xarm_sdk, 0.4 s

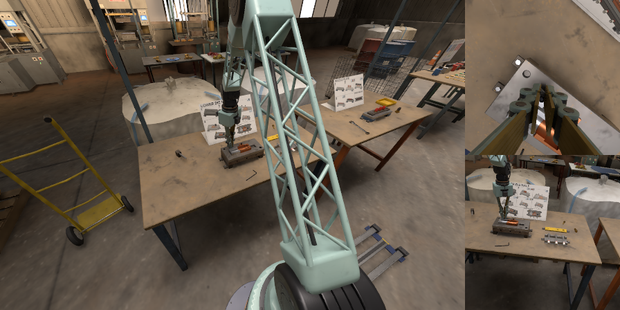R 827 -176 116, 0 0 -100, 51 -86 0, 7. Base. Camera 56 174 775, 67 -32 -67, -43 -90 0
arm.set_servo_cartesian([827.3, -176.2, 115.8, 179.8, 0.0, 30.5])
arm.set_gripper_position(36)
base.move(0.0, 0.0, 0.0)

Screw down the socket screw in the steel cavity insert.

arm.set_servo_cartesian([828.7, -182.6, 115.8, 180.0, -0.1, -5.3])
arm.set_gripper_position(0)
